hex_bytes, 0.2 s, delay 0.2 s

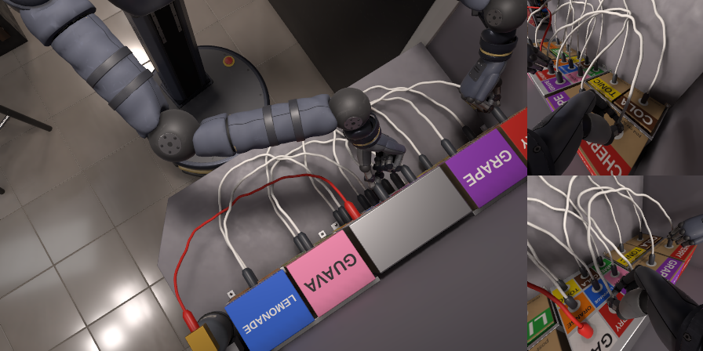R 234 910 167, 10 62 -78, 72 50 48, 0, tips 17 41 123, 16 59 125, 7 45 63, -10 43 56, -22 42 51. L 505 925 342, 68 61 -40, 73 -50 47, 0, tips 17 -39 123, 17 -57 125, 6 -45 62, -10 -43 56, -22 -42 51. Camera 1117, 0 98 20, 100 0 0

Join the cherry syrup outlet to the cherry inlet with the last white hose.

7F37F5797800800800DDB7E56D78557D19228587F37F984A8017FF8037F97F88137ED7FF781800800800DDD7E29268507D36D885980080181A80180E81A80680D816
